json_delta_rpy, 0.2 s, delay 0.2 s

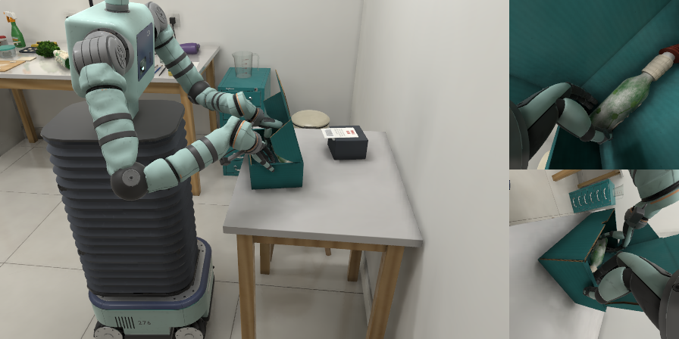R 473 -173 814, 55 -4 -83, 8 100 0, 5, tips 11 29 104, 15 45 105, 4 47 105. L 505 29 784, 22 2 -97, -95 -22 -22, 52, tips 12 -7 105, 18 -72 106, 3 -72 105. Base. Camera 445 -1207 1420, -2 86 -51, 100 1 -1

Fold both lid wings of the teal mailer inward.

{"right": {"grip": 0.00}, "left": {"position": {"x": 0.5, "y": -0.2, "z": -2.9}}}
